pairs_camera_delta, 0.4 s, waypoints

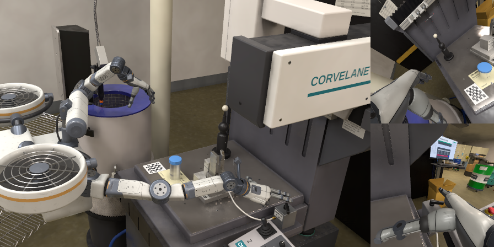R 324 309 1702, 31 54 79, 93 -2 -36, 96, tips 92 -24 85, 26 144 96, 4 153 102, -11 43 56, -22 41 51. L -205 -95 1942, -4 89 46, -87 19 -45, 96, tips 15 12 123, 21 -106 124, 4 -106 125, -13 -107 122, -28 -104 102. Camera 1118, 4 -89 -46

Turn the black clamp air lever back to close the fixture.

R: position x=+2 y=+6 z=+5 rotation rx=+0.7 ry=+1.3 rz=+0.4 index index_x=+1 index_y=+2 index_z=-3 middle middle_x=+0 middle_y=+0 middle_z=+0 ring ring_x=+0 ring_y=+0 ring_z=+0 little little_x=+1 little_y=-1 little_z=+1 | L: position x=+0 y=+0 z=+0
